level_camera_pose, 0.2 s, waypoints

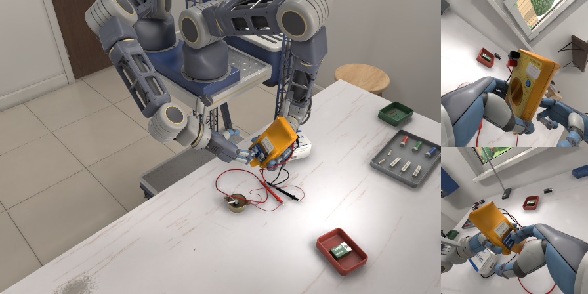R 57 646 760, 62 40 68, 57 37 -74, 57, tips 13 5 104, 20 74 105, 5 74 105, -9 34 55. L 109 665 748, -85 -5 -52, -48 -28 83, 65, tips 9 0 104, 17 -79 106, 4 -77 105, -11 -77 102. Camera 791, 0 66 76, 100 1 0
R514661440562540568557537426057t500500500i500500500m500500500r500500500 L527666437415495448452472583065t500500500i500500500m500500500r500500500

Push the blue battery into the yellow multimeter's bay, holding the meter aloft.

Rt500499500 L527666437415495448452472583051t504462495i500516501m500510499r500505500
